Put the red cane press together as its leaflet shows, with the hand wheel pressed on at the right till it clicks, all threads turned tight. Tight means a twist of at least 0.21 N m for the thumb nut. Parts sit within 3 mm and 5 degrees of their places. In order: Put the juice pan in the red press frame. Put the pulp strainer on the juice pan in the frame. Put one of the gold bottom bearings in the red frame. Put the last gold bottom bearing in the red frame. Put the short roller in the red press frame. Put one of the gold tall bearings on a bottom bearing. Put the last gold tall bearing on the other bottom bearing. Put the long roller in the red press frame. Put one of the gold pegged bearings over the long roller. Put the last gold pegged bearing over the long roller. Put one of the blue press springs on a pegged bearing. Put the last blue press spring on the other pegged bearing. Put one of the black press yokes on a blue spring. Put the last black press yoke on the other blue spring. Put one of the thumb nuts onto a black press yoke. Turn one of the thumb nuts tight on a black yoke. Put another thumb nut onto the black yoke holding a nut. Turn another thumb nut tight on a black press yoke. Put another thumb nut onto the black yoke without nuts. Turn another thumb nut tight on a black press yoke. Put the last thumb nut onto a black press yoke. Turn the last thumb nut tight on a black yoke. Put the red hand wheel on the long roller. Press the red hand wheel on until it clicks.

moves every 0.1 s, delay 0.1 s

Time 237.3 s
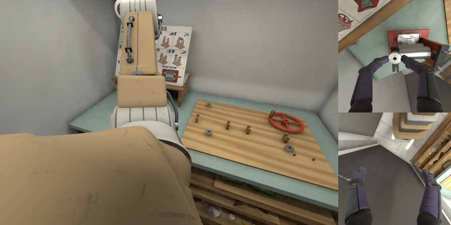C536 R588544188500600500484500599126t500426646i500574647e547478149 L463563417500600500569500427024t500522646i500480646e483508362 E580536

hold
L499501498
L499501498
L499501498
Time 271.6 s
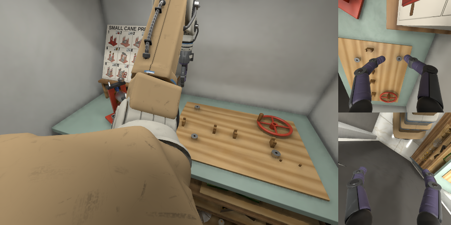C536 R588544188500600500484500599126t500426646i500574647e547478149 L521577418499600499514501599043t500530646i500470647e505499355 E580536

L536529500501469499500
L529528500501472499500
L521528499501476499500
L512525499500486499500
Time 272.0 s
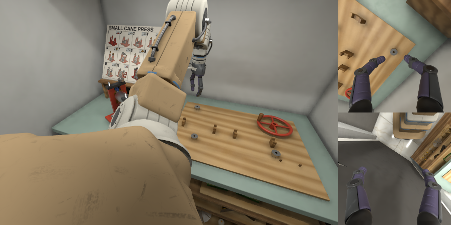C536 R588544188500600500484500599126t500426646i500574647e546478149 L536591418500600500469500595043t500530646i500470647e513509358 E580536

L505519499
L500510498
L499502498501500500500
hold
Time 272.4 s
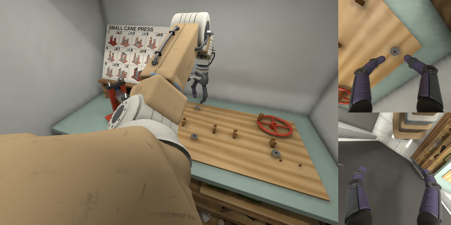C537 R588544188500600500484500599126t500426646i500574647e546478149 L540600418500600499457500591043t500530646i500470647e515514360 E580536

hold
hold
hold
L499497499
L499497500
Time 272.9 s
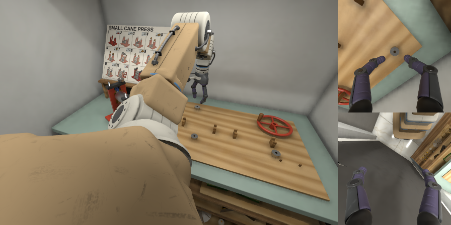C536 R588544188500600500484500599126t500426646i500574647e546478149 L540600418500600500457500590043t500530646i500470647e515514360 E580536

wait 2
L499498498
hold
L499504498500497500500
L499517499500491500500
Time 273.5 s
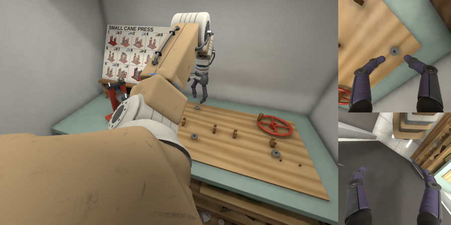C536 R588544188500600500484500599126t500426646i500574647e546478149 L540600419500600500457500590043t500530646i500470647e515514360 E580536

L499522499500490500500
L499517499500494499500
L499511499
L499509498
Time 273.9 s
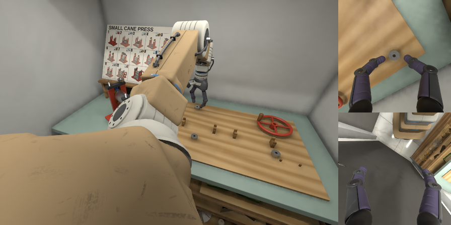C537 R588544188500600500484500599126t500426646i500574647e546478149 L540608418500600500448500585043t500530646i500470647e516519362 E580536

L499507498t500497499i500503499
L499505498t500492498i500511498
L499502499t500496499i500504499
Lt500491498i500512497
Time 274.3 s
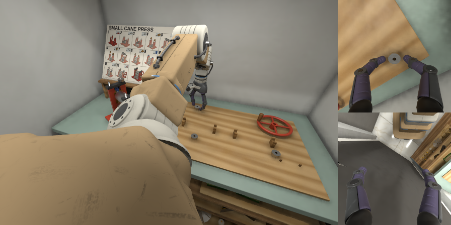C536 R588544188500600500484500599126t500426646i500574647e546478149 L540612419500600500447500585037t500527646i500473646e516522363 E580536

Lt500503501i500496501
Lt500498501i500502501
Li500501501
Lt500491498i500512497
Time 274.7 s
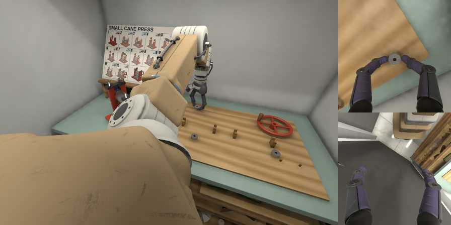C536 R588544188500600500484500599126t500426646i500574647e546478149 L540612419500600500447500585031t500525646i500476646e516522363 E580536

Lt500485495i500522492
Lt500484494i500523491
Lt500484494
Lt500487496i500518494
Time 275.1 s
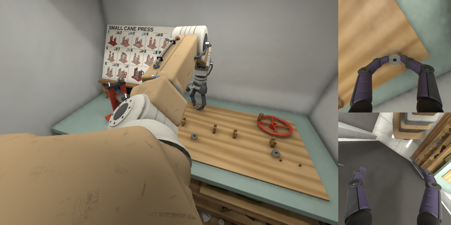C537 R588544188500600500484500599126t500426646i500574647e546478149 L540612419500600500447500585024t500521645i500480645e516522363 E580536

Lt500492498i500511497
Lt500494498i500509498
L499497498
L499494498
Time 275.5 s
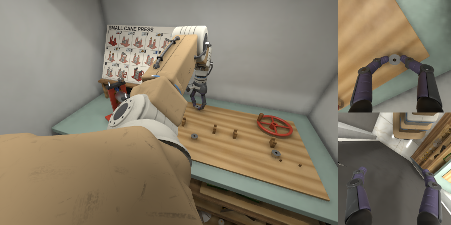C537 R588544188500600500484500599126t500426646i500574647e546478149 L540612419500600500447500585025t500521646i500480646e516522363 E580536

L499489499
L499480499
L499471498
L496461497500498501500
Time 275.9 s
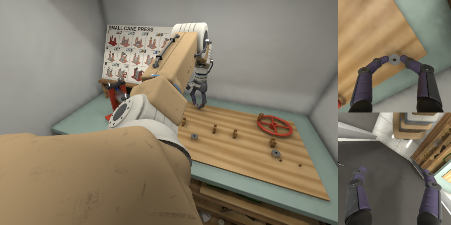C537 R588544188500600500484500599126t500426646i500574647e546478149 L540610419500600500447500585025t500521646i500479646e515519362 E580536

L491455497500494501500t500493498i500511496
L483461496500484500500t500491497i500514495
L475469494500474500500t500489496i500516494
L470475493500469500500t500488496i500518493
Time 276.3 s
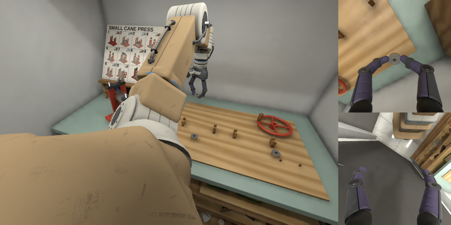C536 R588544188500600500484500599126t500426646i500574647e546478149 L536592418501600500438500578025t500521646i500480646e512509359 E580536

L468478493500469500500t500486495i500520492
L467479493499469501500t500485494i500522491
L467479493499468501500
L467479493499468501500t500485494i500523491
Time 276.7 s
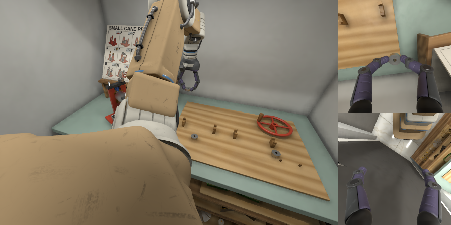C536 R588544188500600500484500599126t500426646i500574647e547478149 L525583416501600501412501548024t500520645i500480646e502500356 E580536

L467479493499468501500
L468479493500469501500e486489492
L468480493500469500500e486489492
L467479493500469500500
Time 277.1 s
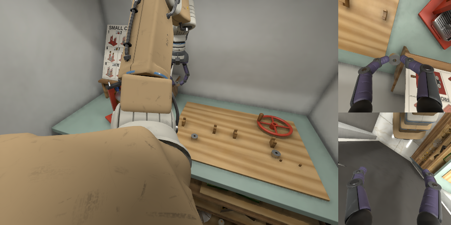C536 R588544188500600500484500599126t500426646i500574647e547478149 L510574413500600500400500497023t500520645i500480646e494495353 E580536

L468479494499470501500
L468479494499469501500
L468481493500469500500
L467481493500469500500
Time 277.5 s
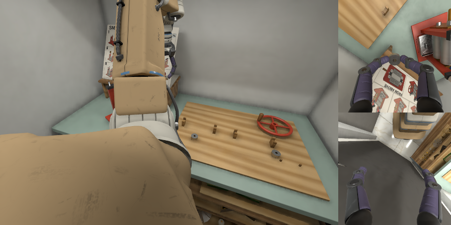C536 R588544188500600500484500599126t500426646i500574647e547478149 L497566412500600500410500456023t500520645i500480646e487491350 E580536

L465481493500469501500t500487496i500519493
L466483493499469501500t500486495i500521492
L466485493499469500500t500485495i500522491
L466486493500470500500i500523491
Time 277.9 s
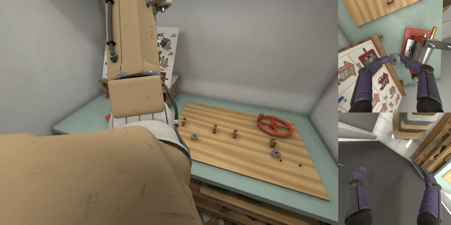C536 R588544188500600500484500599126t500426646i500574647e547478149 L481558409500600500445501417023t500520645i500480646e482490348 E580536

L464487492500469501500t500487496i500519493
L463489492500469501500t500485495i500522492
L463491492499469501500t500484494i500523491
L463494493499470501500
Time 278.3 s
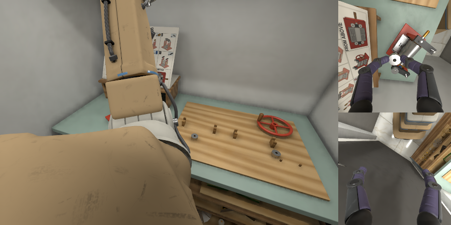C536 R588544188500600500484500599126t500426646i500574647e547478149 L468553407500600500482501402023t500520646i500481646e478490348 E580536

L464496493500470501500t500486495i500521492e492508505
L463498492500470500500t500491497i500513495e489509505
L463499492500470500500t500493498i500511497
L467500493500473501500t500494498i500510497
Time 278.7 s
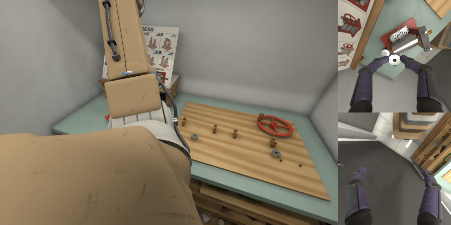C536 R589544188500600500484500599126t500426646i500574647e547478149 L450552403501600500534500406023t500520646i500480646e474494350 E580536

L471502494500476501500t500492497i500513496
L479505496500482501500t500490496i500516494
L486507497500488500500t500493498i500511497
L493504497
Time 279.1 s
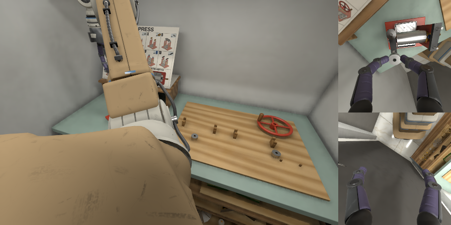C536 R589544188500600500484500599126t500426646i500574647e547478149 L438553402500600500565500424024t500521646i500480646e470499353 E580536

L498500498500499501500
hold
hold
L499506498e495499498
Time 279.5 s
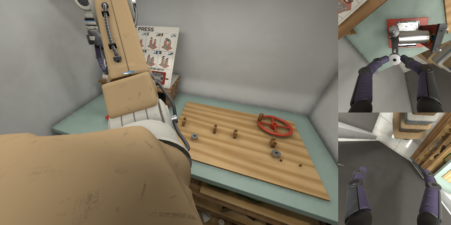C536 R589544188500600500484500599126t500426646i500574647e547478149 L437555401500600500569500427024t500521646i500480646e469500353 E580536

R499499499 L499512498501500500500e490497494
L500511499t500492497i500512496e490498494
L500507498t500490497i500514495e494499496
L500505498t500492497i500512496e495499497
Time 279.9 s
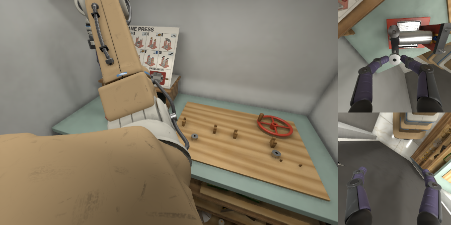C536 R589544188500600500484500599126t500426646i500574647e547478149 L437559401500600501569501427024t500521646i500480646e466499351 E580536

L499504499t500493497i500511496e496499498
L499503499t500493498e497499498
L499502498e498499498
Le499500499
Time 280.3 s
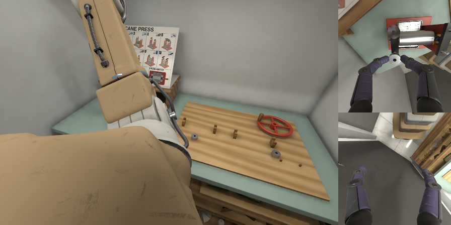C536 R589544188500600500484500599126t500426646i500574647e547478149 L437562401499600501569501427024t500521646i500480646e464498350 E580536

L499499499
hold
hold
hold
L500499498
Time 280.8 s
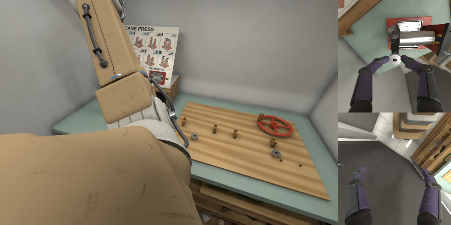C536 R589544188500600500484500599126t500426646i500574647e547478149 L437562401499600501568501427024t500521646i500480646e463498349 E580536

L500500498
L500501498
hold
L499500499
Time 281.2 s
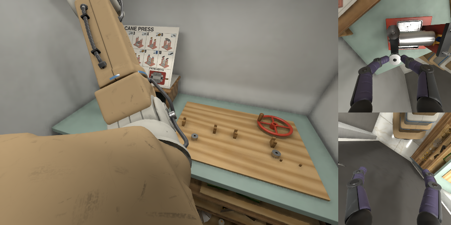C536 R589544188500600500484500599126t500426646i500574647e547478149 L437563401499600501568501427024t500521646i500480646e463498349 E580536

L499501499
L499502499
L500501498
L500501498
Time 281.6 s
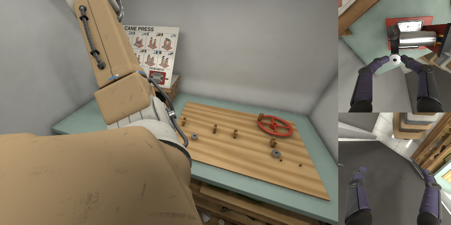C536 R589544188500600500484500599126t500426646i500574647e547478149 L437564401499600501568501427024t500521646i500480646e462498349 E580536

L499502498
L499504499
L499504499
L500503498
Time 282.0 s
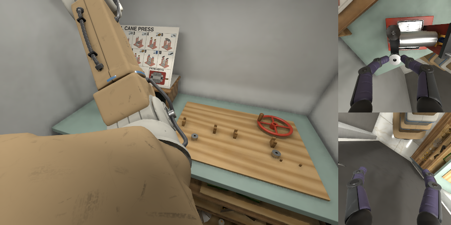C536 R589544188500600500484500599126t500426646i500574647e547478149 L437566401499600501569501427024t500521646i500480646e461499349 E580536

L499502498e498499499
Lt500492497i500512496e500499500
L499498498
Lt500491497i500515495
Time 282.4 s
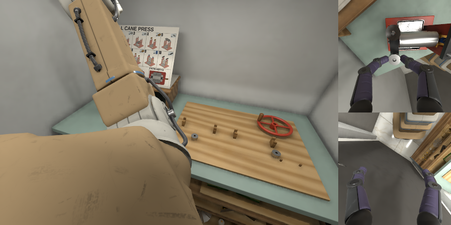C536 R589544188500600500484500599126t500426646i500574647e547478149 L437566401499600501568501427024t500521646i500479646e460499348 E580536

L499499499
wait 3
L500499498500503500500t500492497i500514495
L500499498500519500500t500494498i500510497
L499499498500537500500t500495498i500509497
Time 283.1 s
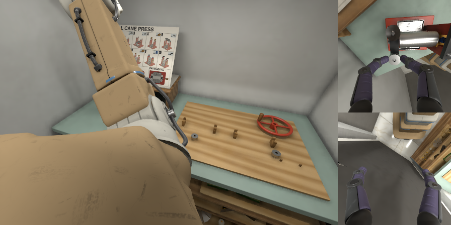C536 R589544188500600500484500599126t500426646i500574647e547478149 L437566401499600501567501426024t500520646i500480646e460499348 E580536

L499498498500549500500t500495499
L499499498500554500500t500494498i500510497
L499499497500557500500t500493498i500511497
L499498497500558500500t500491497i500512496
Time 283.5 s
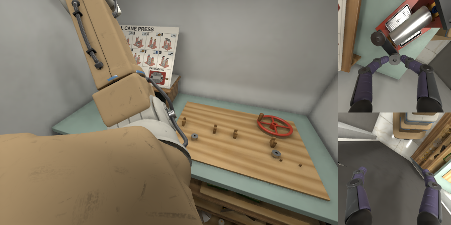C536 R589544188500600500484500599126t500426646i500574647e547478149 L437566401500600501506501400024t500521646i500480646e461495345 E580536

L499499498500557499500t500491497i500514495
L498499498500556499500t500490496i500516494
L498499498500557500500t500489496
L498498499501557500500
